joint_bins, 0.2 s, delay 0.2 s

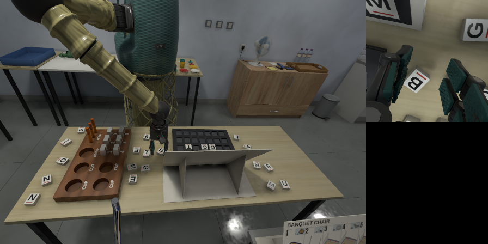R joints 104 29 37 111 -95 -42 -78, 628 -142 78, 0 0 -100, -40 -92 0, 49. Torso joints 830. Base. Camera 1206 -333 705, -71 38 -59, 41 91 9

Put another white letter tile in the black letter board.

130 139 125 128 129 128 173 112 126 128 128 128
